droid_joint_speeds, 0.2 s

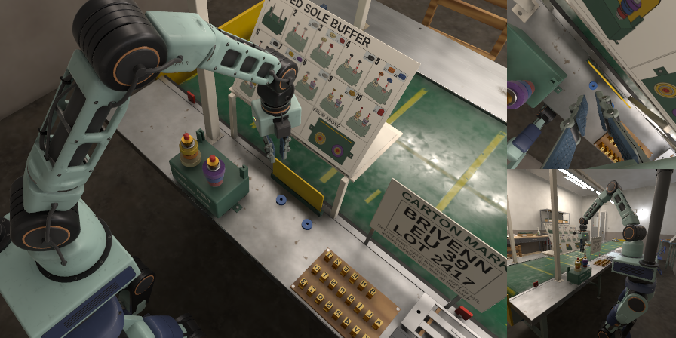R joints 26 30 19 105 -14 43 -63, 520 -97 213, 8 -1 -100, 89 -45 7, 18. Torso joints 397. Base. Camera 36 -508 1060, 40 41 -82, 72 -70 0

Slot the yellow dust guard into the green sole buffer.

[0.18, 0.34, 0.12, -0.19, -0.18, -0.15, -0.69, 0.87, 0.000, 0.000, 0.000, 0.00]
